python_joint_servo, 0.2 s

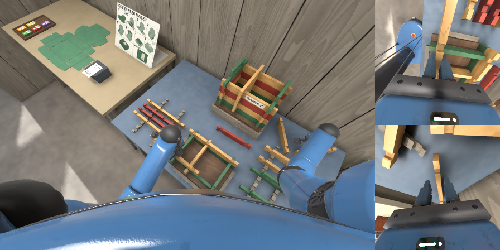R joints 49 22 63 -10 -72 35, 403 -640 80, 2 -28 -96, 99 14 -2, 33. L joints -30 -6 111 -1 -105 -99, 354 62 141, 0 1 -100, 78 -63 0, 14. Torso joints 800. Base. Head 0 62. Camera 95 -1 927, 47 0 -88, 0 -100 0
right.servo_j([0.848, 0.380, 1.097, -0.180, -1.255, 0.618])
right.gripper.move(0.033)
left.servo_j([-0.517, -0.109, 1.938, -0.009, -1.830, -1.736])
left.gripper.move(0.014)
torso.move(0.800)
base.move(0.000, 0.000, 0.000)
head.move(0.001, 1.082)

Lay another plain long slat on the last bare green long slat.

right.servo_j([0.857, 0.424, 1.007, -0.198, -1.186, 0.681])
left.servo_j([-0.702, -0.118, 1.946, 0.001, -1.830, -1.549])
left.gripper.move(0.000)
